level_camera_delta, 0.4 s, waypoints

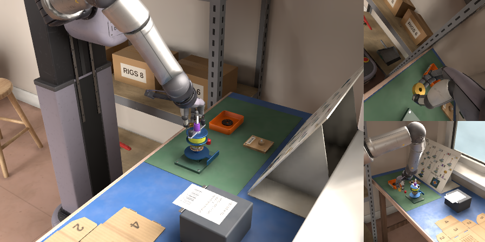R 19 594 986, 0 100 0, 52 0 85, 24, tips 13 22 105, 20 58 105, 5 58 105, -8 34 51. Base. Camera 652, -1 51 86, 100 1 0

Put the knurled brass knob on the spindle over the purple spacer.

R503446477499458501485t501512497i499494499m500494498r500501497 B500500500
